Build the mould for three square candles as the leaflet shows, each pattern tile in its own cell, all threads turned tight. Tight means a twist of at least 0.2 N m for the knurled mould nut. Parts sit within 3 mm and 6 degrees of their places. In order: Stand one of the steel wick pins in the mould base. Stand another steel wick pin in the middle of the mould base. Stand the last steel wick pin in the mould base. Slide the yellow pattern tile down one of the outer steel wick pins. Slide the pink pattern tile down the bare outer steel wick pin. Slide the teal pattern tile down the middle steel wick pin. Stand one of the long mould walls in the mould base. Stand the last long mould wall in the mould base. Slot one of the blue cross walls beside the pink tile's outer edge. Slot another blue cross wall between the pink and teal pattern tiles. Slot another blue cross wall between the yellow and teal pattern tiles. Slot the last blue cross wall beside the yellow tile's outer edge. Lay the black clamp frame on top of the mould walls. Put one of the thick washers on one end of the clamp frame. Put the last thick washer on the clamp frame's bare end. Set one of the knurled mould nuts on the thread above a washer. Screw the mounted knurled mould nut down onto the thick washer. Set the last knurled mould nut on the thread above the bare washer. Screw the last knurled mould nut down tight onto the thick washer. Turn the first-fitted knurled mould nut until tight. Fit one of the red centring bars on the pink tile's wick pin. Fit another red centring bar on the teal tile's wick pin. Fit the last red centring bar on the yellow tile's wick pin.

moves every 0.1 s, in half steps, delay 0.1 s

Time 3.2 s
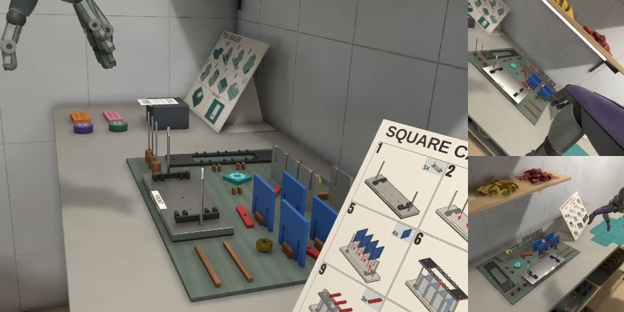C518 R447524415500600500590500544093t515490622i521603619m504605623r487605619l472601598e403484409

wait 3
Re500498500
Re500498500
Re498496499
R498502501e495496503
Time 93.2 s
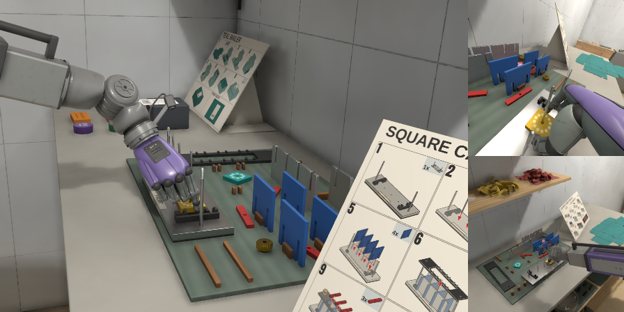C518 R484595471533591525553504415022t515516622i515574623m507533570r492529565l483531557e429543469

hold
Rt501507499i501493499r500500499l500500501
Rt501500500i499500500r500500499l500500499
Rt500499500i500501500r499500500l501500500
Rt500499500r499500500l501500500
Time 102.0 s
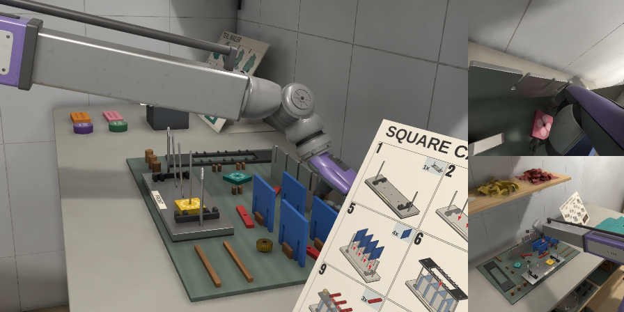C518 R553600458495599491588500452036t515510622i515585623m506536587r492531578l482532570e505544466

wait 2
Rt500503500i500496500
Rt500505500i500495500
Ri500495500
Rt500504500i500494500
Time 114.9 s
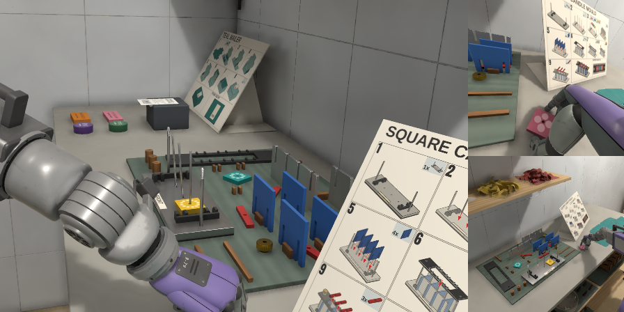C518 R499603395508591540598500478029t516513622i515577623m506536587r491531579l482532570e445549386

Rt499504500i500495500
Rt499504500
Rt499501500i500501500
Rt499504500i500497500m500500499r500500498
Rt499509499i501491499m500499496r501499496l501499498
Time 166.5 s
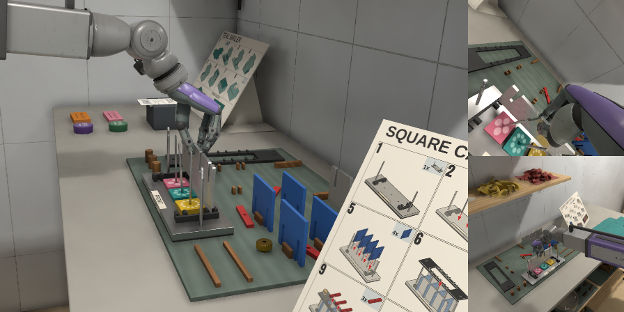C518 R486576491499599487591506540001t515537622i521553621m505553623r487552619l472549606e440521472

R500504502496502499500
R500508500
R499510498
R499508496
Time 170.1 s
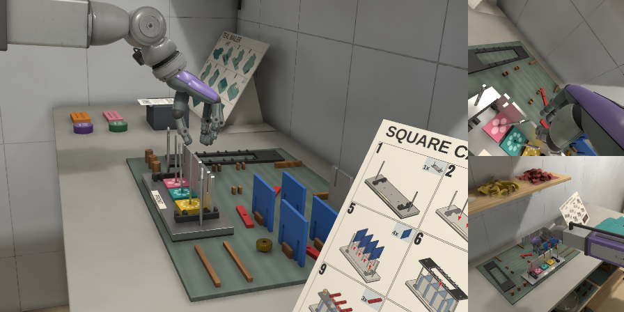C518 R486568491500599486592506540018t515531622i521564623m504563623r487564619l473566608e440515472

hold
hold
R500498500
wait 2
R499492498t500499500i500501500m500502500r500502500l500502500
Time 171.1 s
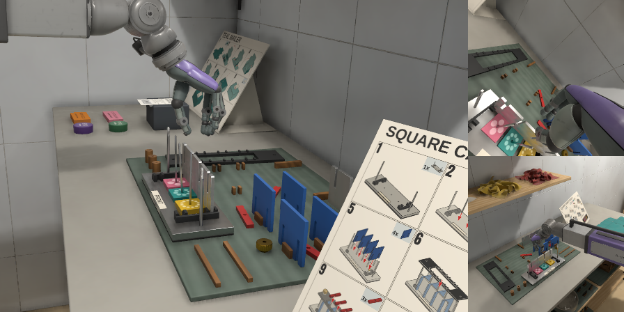C518 R486565491500599486592506540025t515528622i521568623m504567623r487568619l473570608e440512472

hold
R499498498
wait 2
B501496500
B503486500
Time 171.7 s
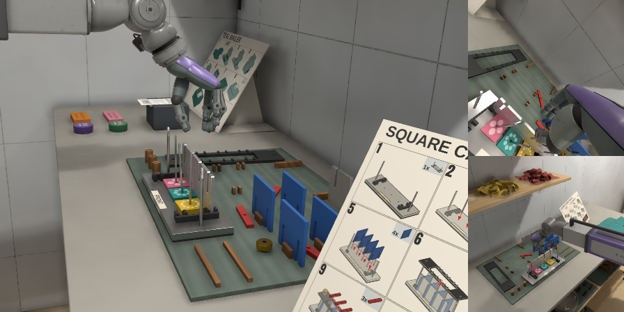C518 R486564491500599486592506540025t515527622i521568623m504567623r487568619l473570608e440512472

B507471500
B510458500
B511449500
B512445500
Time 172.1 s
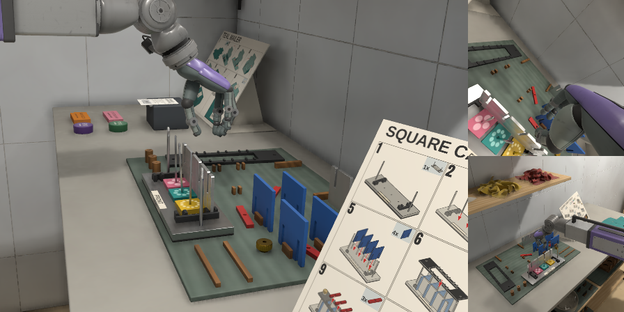C518 R495564479500599486592506540025t515527622i521568623m504567623r487568619l473570608e451512458

B512447500
B511454500
B508463500
B505477500
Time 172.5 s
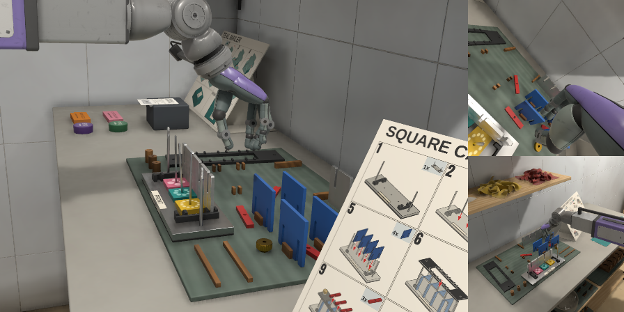C518 R510564461499599486592506540025t515527622i521568623m504567623r487568619l473570608e464512442

hold
hold
hold
hold
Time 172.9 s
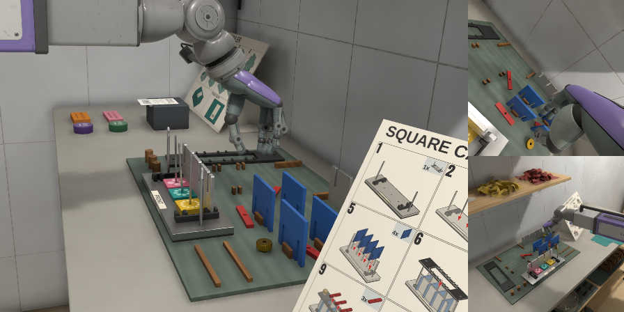C518 R511564460500599486592506540025t515527622i521568623m504567623r487568619l473570608e465512441

hold
hold
hold
R510500501
R526504505502500500500
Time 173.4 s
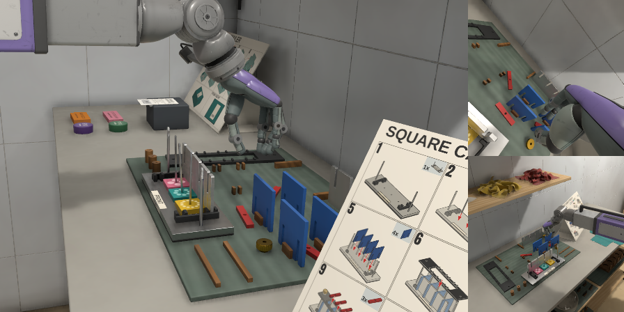C518 R511564459500599486592506540025t515527622i521568623m504567623r487568619l473570608e466512441

R551508509504498499500
R575512515506498500500
R592516520508496500500
R602518522510496501500
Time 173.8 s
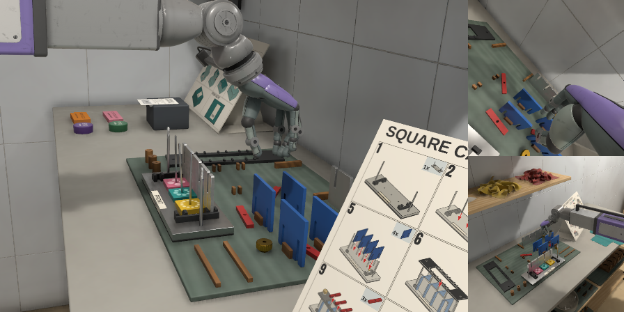C518 R523566462499599488591505541025t515527622i521568623m504567623r487568619l473570608e479514443

R606518521511496499500
R608518524509498498500
R606518523509498498500
R602518522509496498500
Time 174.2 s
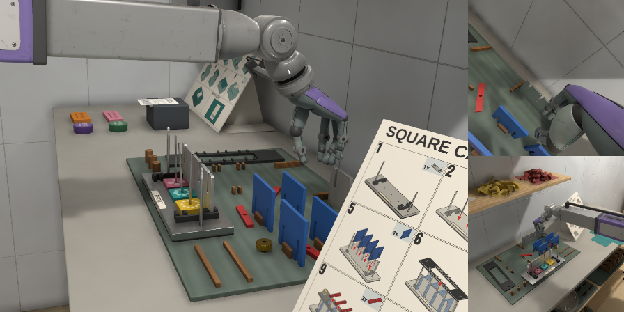C518 R545571467499600494590503543025t515527622i521568623m504567623r487568619l473570608e501518445

R586520518509496498500
R569520514507498498500
R542516507
R520512503502500499500
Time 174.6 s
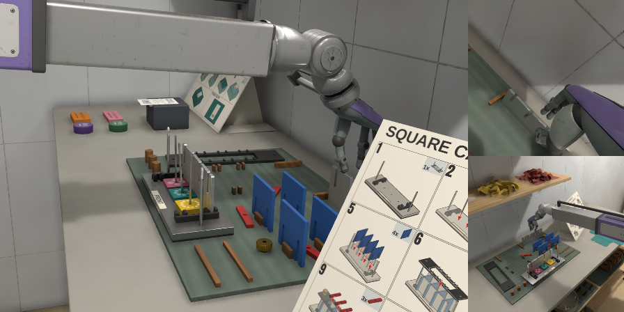C518 R562576471499600499589501545025t515527622i521568623m504567623r487568619l473570608e516523447

R506506500502500499500
hold
hold
hold
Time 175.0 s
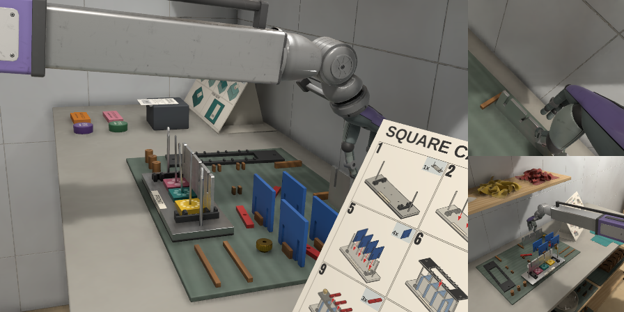C518 R563577472500600500589500545025t515527622i521568623m504567623r487568619l473570608e517524447

hold
R498504500
R500512498
R500524498500502500500
R500530498
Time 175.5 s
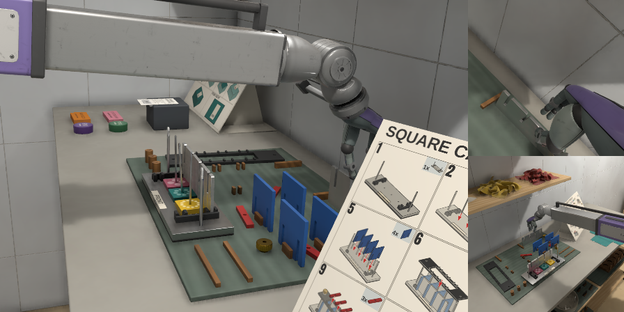C518 R563579472500600500589500545025t515527622i521568623m504567623r487568619l473570608e517526447

R499530498
R499524498
R499516498
R500510500
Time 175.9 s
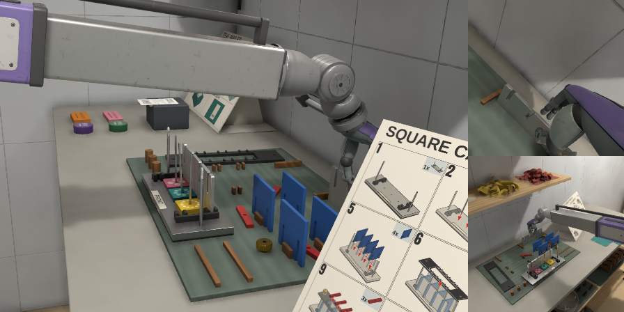C518 R563585471500600500590500544025t515527622i521568623m504567623r487568619l473570608e517531447

hold
hold
R499496498
hold
hold
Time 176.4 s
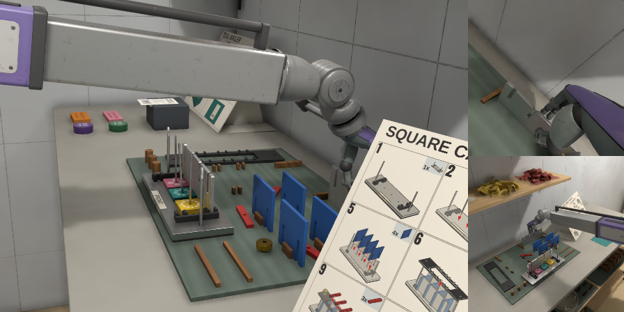C518 R563586471500600500590500544025t515527622i521568623m504567623r487568619l473570608e517532447

hold
Rt500504500i500492499m500497500r500497500
Rt500505500i500491498m500495500r500496500l500499500
Rt500505500i500492499m500495500r500496500
Rt500504500m500495500r500496500l500499500
Rt500504500i500501500m500495500r500496500l500499500
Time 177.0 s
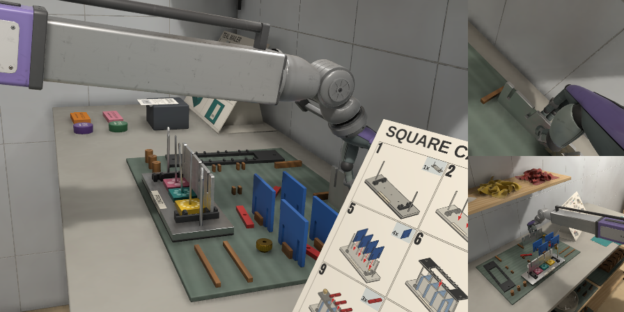C518 R563586472500600500590500544014t515532622i521559622m504563623r487564619l473569608e517532447

Rt500504500i500499500m500495500r500496500
Rt500504500i500496499m500495500r500496500l500499500
Rt500503500m500495500r500496500
Rt500504500i500496499m500495500r500495500
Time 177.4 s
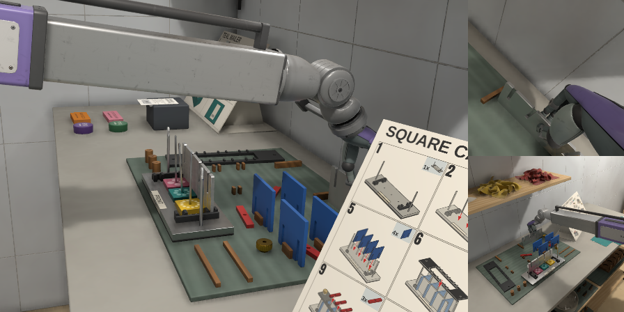C518 R563586472500600500590500544005t515537622i521557622m504556623r487558619l472568608e517532447

Rt500502499i500499500m500499500r500495500l500498500
Rt501511495i499495498m500498498r500495500l500495500
Rt502519491i499491497m500496497l500491500
Rt503520490i499489496m500494496l500490499
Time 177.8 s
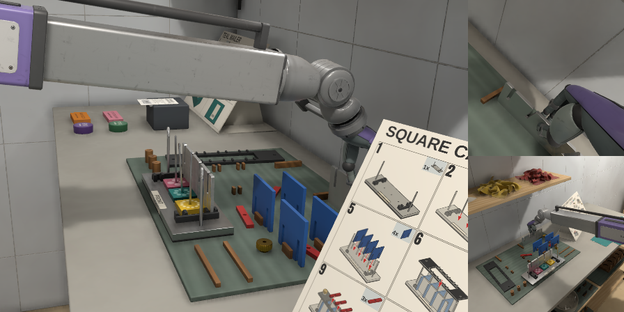C518 R563586471500600500590500544002t515538621i521556621m504555623r487553619l472565608e517532447

Rt502518491r501497499l500490499
Rt502517492m501494497r501496498
hold
Rr500497499
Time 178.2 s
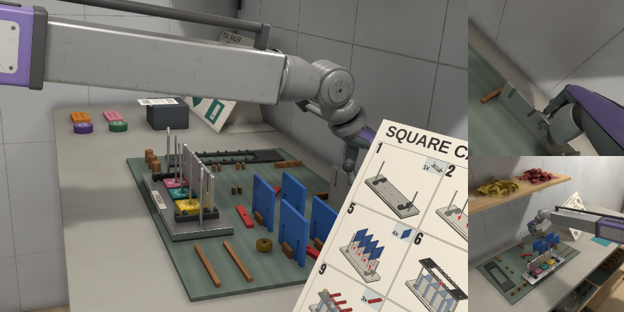C518 R563586471500600500590500544001t515539621i521556621m504555622r488552619l472554607e517532447

hold
R498492500
R498484500
R499466498
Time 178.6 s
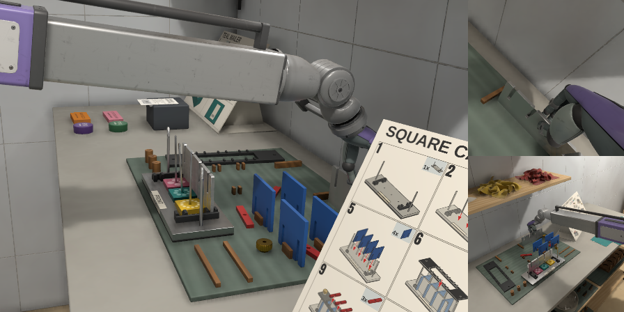C518 R563584472500600500590500544001t516539621i521556621m504554622r487551619l472553607e517531447

R499454498
R499454498
R498462500
R499478498
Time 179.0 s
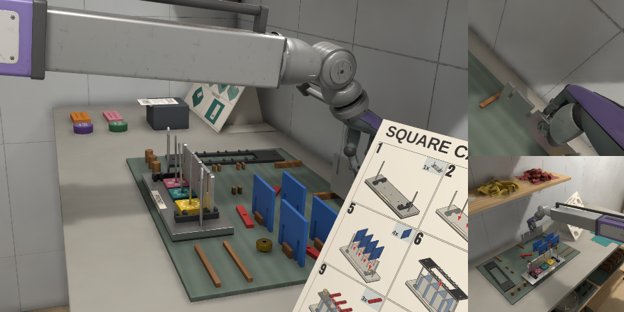C518 R563577472500600500590500544001t516539621i521556621m504554622r487551619l472553607e517524447

hold
hold
hold
B499500500
B491501500
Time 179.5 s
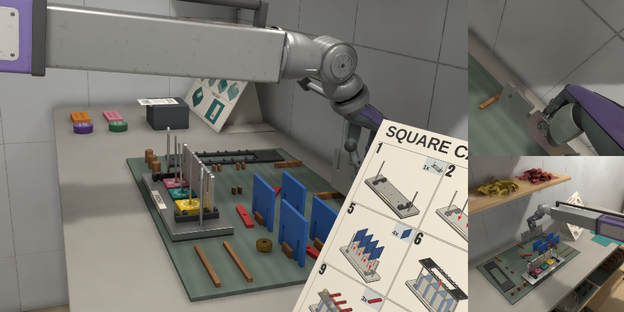C518 R563576471500600500590500544001t516539621i521556621m504554622r487551619l472553607e516524447

B477502500
B468504500
B471504500
B483502500
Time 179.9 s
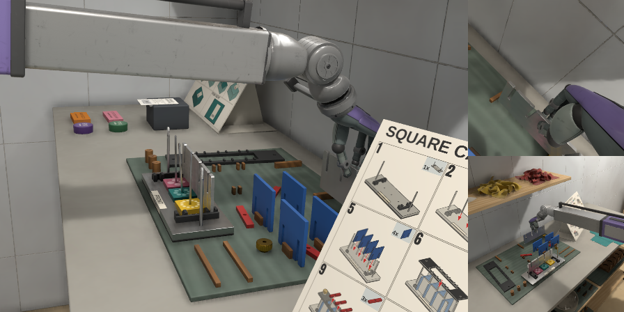C518 R553576468500600500590500544001t516539621i521556621m504554622r487551619l472553607e505523443

Rt501517492i500488496m500496498r501497499
hold
hold
hold
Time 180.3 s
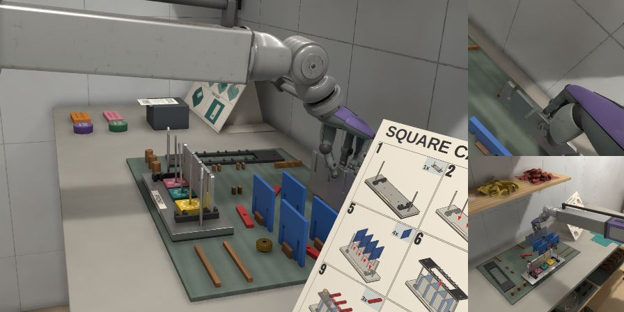C518 R552577467500600500590500544001t516539621i522556621m504554622r488551619l472553607e505524442

hold
hold
hold
R492486500
R484472500
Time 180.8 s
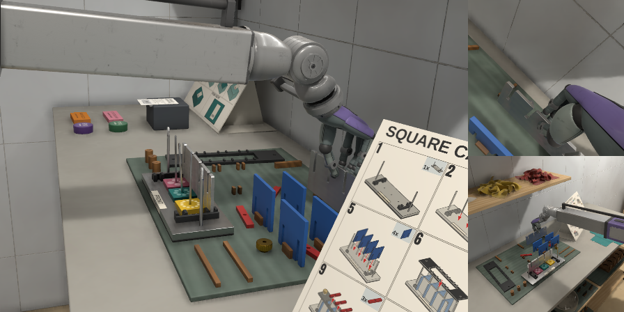C518 R551576467500600500590500544001t516539621i522556621m504554622r488551619l472553607e504523442

R470452503
R459434506
R444426508
R431428511
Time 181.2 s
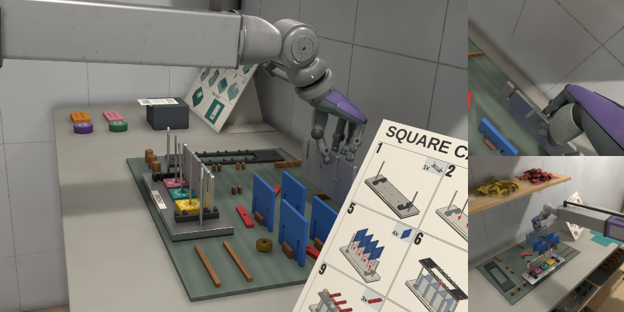C518 R545566468500600500590500544001t516539621i522556621m504554622r488551619l472553607e497513443

R418442514t500517493r500496498
R409454516
R401466516
R397470517
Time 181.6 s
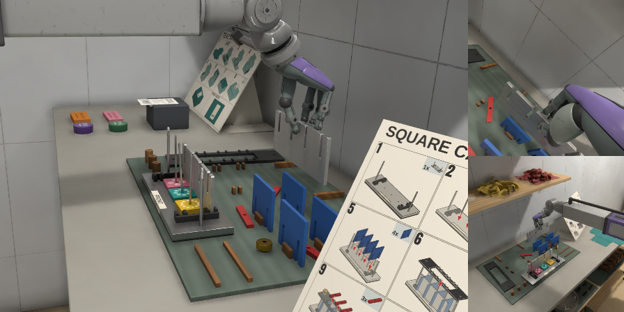C518 R528556471500600500590500544001t516539621i522556621m504554622r487551619l472553607e479505445

R397472517
R396474519
R396474519
R395474516
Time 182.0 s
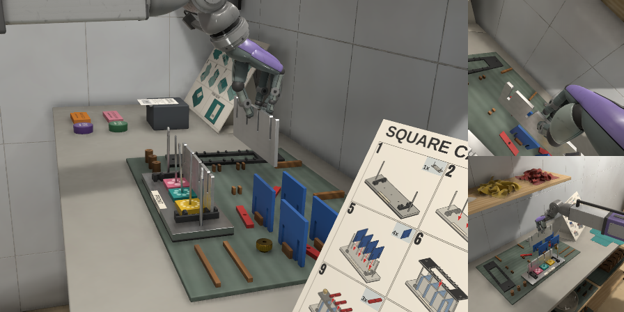C518 R505550476500600500590500544001t516539621i522556621m504554622r487551619l472553607e459501447

R395476516
R395480516
R398492517
R405506517
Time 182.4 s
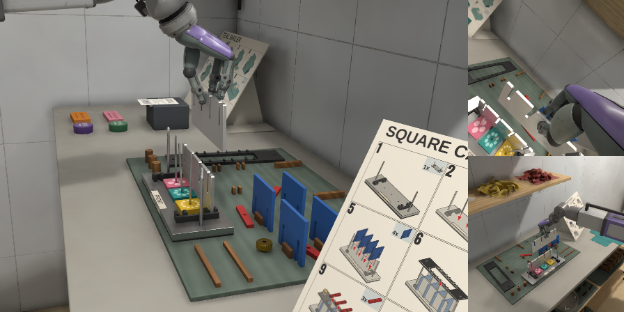C518 R486547479501600500590500544001t516539621i522556621m504554622r487551619l472553607e440499449

R422528513
R440546509
R462560505
R479564501
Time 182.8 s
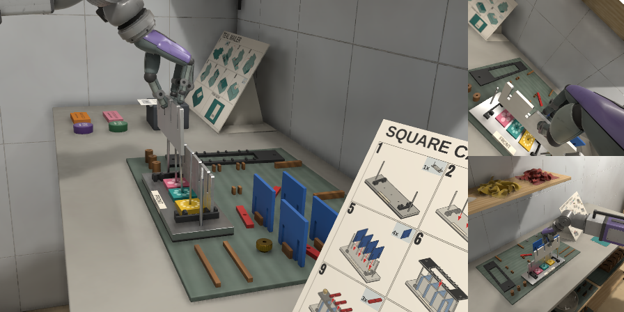C518 R471554482500600500590500544001t516539621i522556621m504554622r487551619l472553607e428506450

R492564498
R499560498
R499554498t500517492i498488496m500497499
R499546498
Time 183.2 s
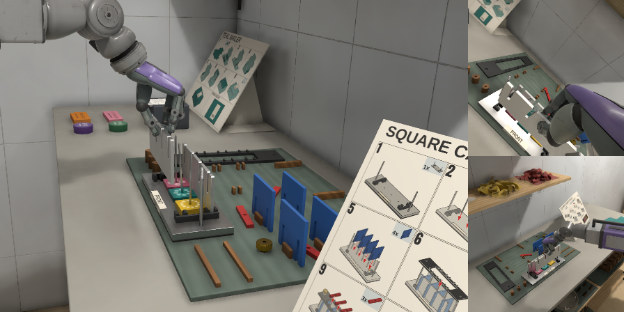C518 R470568482500600500590500544001t516539621i522556621m504554622r487551619l472553607e427517450

R499534498
R500520498
hold
R499498498
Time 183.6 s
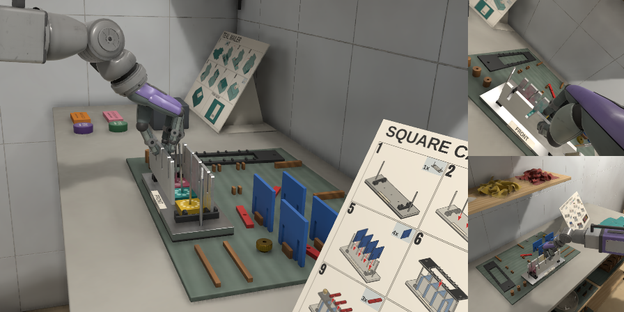C518 R470574482500600500590500544001t515539621i521555621m504554622r487551619l472553607e427521450

hold
hold
hold
R502498499
R506498500501500502500
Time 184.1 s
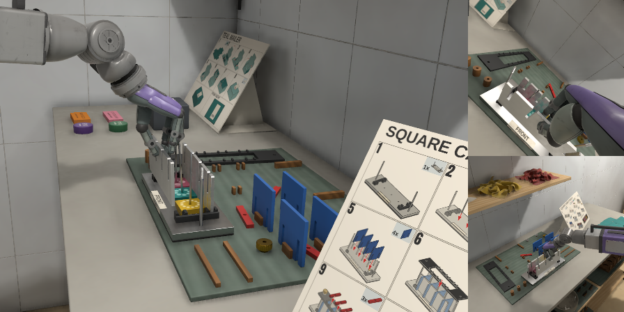C518 R470575482500600500590500544001t515539621i521555621m504554622r487551619l472553607e427521450

R513500499
R515500500501498502500
R512502501501498502500
R510504502501500502500
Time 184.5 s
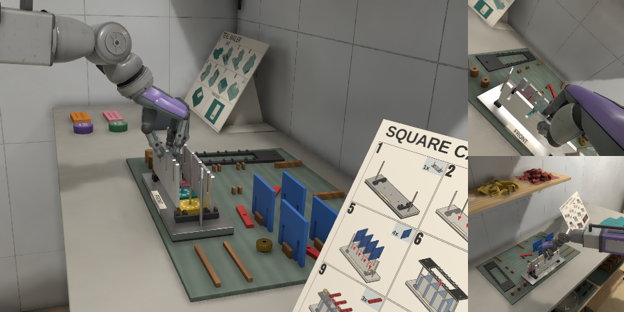C518 R472575483498600501589501545001t515539621i521555621m504554622r487551619l472553607e431522451

R503504503
R500502502
hold
hold
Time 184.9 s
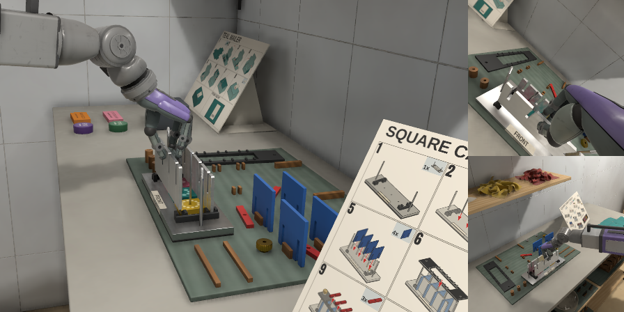C518 R473576484497600501589502545001t515539621i521555621m504554622r487551619l472553607e432523452

hold
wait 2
R500500498501500502500
R502504499
R502508499500500502500
